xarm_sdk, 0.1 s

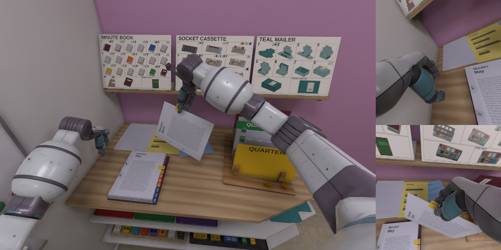R 821 -339 320, 7 38 -92, 54 -80 -28, 0, tips 22 48 152, 33 65 154, 9 66 154. L 897 64 157, 6 -2 -100, -98 20 -6, 52, tips 21 -22 153, 30 -94 154, 6 -94 154. Base. Head -26 34. Camera 126 -39 734, 75 -36 -56, -44 -90 0
right.set_servo_cartesian([820.9, -339.4, 320.5, -163.0, -15.0, 29.4])
right.set_gripper_position(0)
right.move_thumb(21.5, 48.2, 152.4)
right.move_index(33.1, 65.5, 154.2)
right.move_middle(9.3, 65.6, 154.1)
left.set_servo_cartesian([896.5, 64.3, 156.6, -176.7, -0.3, -101.3])
left.set_gripper_position(369)
left.move_thumb(21.4, -22.1, 153.2)
left.move_index(29.7, -94.0, 154.3)
left.move_middle(5.5, -94.5, 154.1)
base.move(0.0, 0.0, 0.0)
head.move(-25.9, 34.0)

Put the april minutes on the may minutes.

right.set_servo_cartesian([809.3, -319.5, 312.0, -151.4, -16.8, 19.2])
right.move_thumb(26.6, 74.3, 141.4)
right.move_index(30.9, 52.7, 148.7)
right.move_middle(7.5, 52.9, 146.6)
left.set_servo_cartesian([896.2, 64.3, 156.8, -176.7, -0.3, -101.4])
left.set_gripper_position(372)
left.move_thumb(21.2, -22.1, 153.1)
left.move_index(29.6, -94.0, 154.3)
left.move_middle(5.8, -94.1, 154.5)
base.move(-0.1, 0.0, 0.0)
